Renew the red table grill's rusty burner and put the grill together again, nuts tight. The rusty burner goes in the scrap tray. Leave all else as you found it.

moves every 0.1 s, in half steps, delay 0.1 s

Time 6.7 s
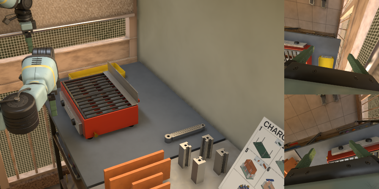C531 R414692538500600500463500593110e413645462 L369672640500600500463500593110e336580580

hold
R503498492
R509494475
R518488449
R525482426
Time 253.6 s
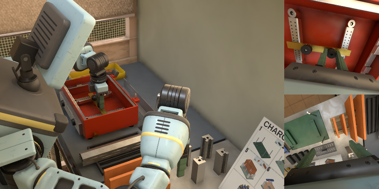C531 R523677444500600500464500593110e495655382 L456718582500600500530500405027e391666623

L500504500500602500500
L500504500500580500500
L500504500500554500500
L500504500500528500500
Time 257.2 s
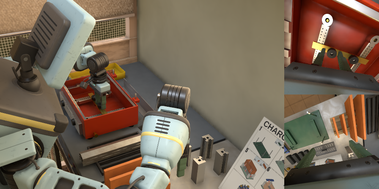C531 R523677444500600500464500593110e495655382 L456718582500600500436500577040e391665623

L500500500500394500500e500494500
L500498500500396500500
L500498500500396500500
L500500500500394500500
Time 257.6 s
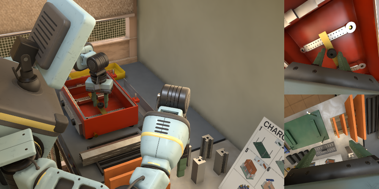C531 R523677444500600500464500593110e495656382 L456718582500600500400500510040e391665623

L500502500500398500500
L500500500500420500500e500496500
L500500500500448500500
L500500500500472500500
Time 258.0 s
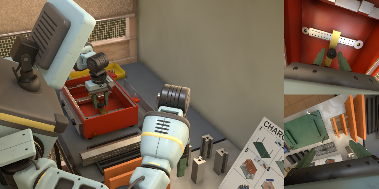C531 R523677444500600500464500593110e495656382 L456718582500600500415500447040e391665623

L500500500
hold
L500500500500502500460
hold
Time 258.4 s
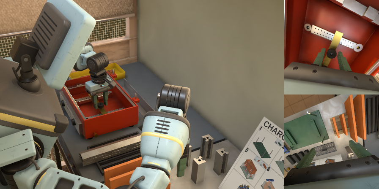C531 R523677444500600500464500593110e495656382 L456718582500600500419500441040e391665623

L500500500500500500500
hold
L500500500500502500500
L500500500500518500500
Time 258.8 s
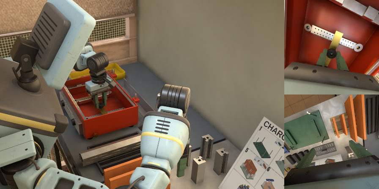C531 R523677444500600500464500593110e495656382 L456718582500600500419500441029e391665623

L500500500500538500500
L500500500500566500500
L500500500500590500500
L500500500500602500500e500496500
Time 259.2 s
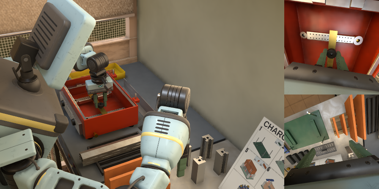C531 R523677444500600500464500593110e495656382 L456718582500600500403500474029e391666623

L500500500500606500500
L500500500500606500500
L500500500500606498500
L500500500500606498500e498496500
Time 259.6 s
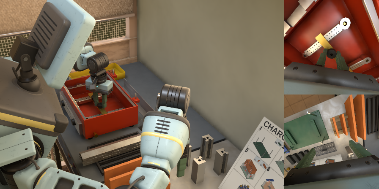C531 R523677444500600500464500593110e495656382 L456718582500600500413500549029e391666623

L500502500500606498500
L502502500500606498500
L502502500500606498500
L502502500500604498500e498498500
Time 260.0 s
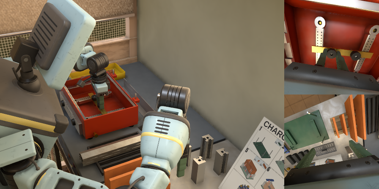C531 R523677444500600500464500593110e495656382 L456718582500600500473500596029e391665623

L500502500500604498500
L500502500500606498500
L502502500500606500500
L502502500498606500500e502498500
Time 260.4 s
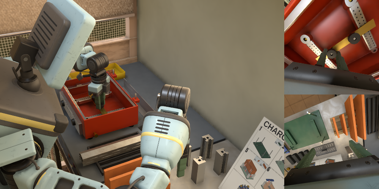C531 R523677444500600500464500593110e495656382 L456718582500600500548500588029e391666623

L502502500498606500500
L500502500498606500500
L500502500498606500500
L500502498498604500500e498498500
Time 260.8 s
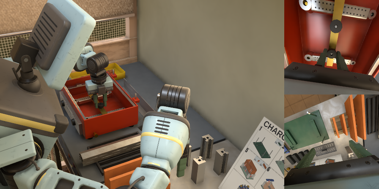C531 R523677444500600500464500593110e495656382 L456718582500600500596500529029e391666623

L500502498498606500500
L500502498498606500500
L500502498498604500500e500500500
L500502500500604500500
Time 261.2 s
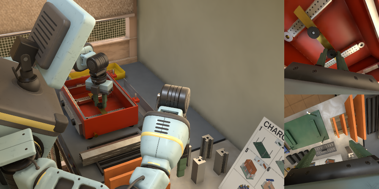C531 R523677444500600500464500593110e495656382 L456718582500600500588500453029e391666623

L500504500500606500500
L500504500500606500500
L500504500500606500500e500496500
L500504500500604500500
